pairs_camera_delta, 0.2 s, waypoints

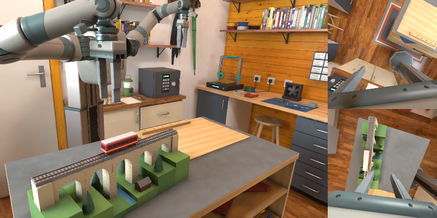R -168 -39 706, -2 96 29, -71 -22 67, 60. L 121 -431 1554, -4 96 29, -35 26 -90, 128. Base. Camera 470, 4 -96 -29

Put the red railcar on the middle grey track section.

R: position x=-11 y=+2 z=+21 rotation rx=+0.4 ry=-0.1 rz=+0.5 | L: position x=+1 y=+0 z=+0 rotation rx=+0.1 ry=+0.0 rz=+0.0 | base forward=+0 left=+0 turn_left=+0.0
